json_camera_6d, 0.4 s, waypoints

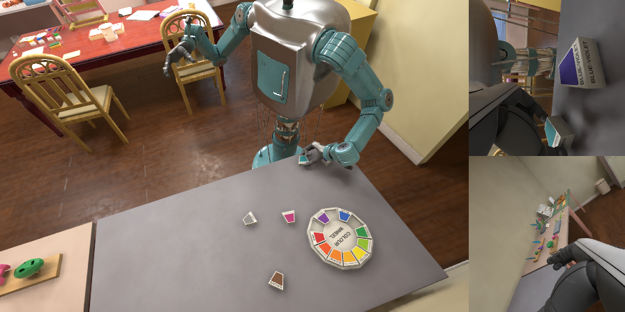R -218 -357 889, 31 81 -49, -92 39 8, 96, tips 15 -12 123, 21 106 124, 4 106 125. L 318 15 1013, -54 52 66, 2 79 -61, 26, tips 15 -18 124, 15 -74 125, 7 -44 74. Base. Camera 867, -11 -61 -79
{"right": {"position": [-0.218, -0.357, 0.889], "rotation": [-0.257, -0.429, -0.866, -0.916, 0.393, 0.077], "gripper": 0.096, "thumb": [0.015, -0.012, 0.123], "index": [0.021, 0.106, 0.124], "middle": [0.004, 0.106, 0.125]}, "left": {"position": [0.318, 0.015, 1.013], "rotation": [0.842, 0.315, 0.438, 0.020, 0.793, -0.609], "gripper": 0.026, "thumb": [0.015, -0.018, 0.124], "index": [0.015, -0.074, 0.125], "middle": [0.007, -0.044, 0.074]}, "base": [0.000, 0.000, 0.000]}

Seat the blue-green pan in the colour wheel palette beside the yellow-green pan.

{"right": {"position": [-0.219, -0.358, 0.889], "rotation": [-0.255, -0.430, -0.866, -0.917, 0.392, 0.076], "gripper": 0.096, "thumb": [0.015, -0.012, 0.123], "index": [0.021, 0.106, 0.124], "middle": [0.004, 0.106, 0.125]}, "left": {"position": [0.316, 0.003, 0.992], "rotation": [0.843, 0.306, 0.442, 0.032, 0.792, -0.610], "gripper": 0.011, "thumb": [0.016, -0.030, 0.122], "index": [0.016, -0.062, 0.123], "middle": [0.007, -0.044, 0.068]}, "base": [0.000, 0.000, 0.000]}
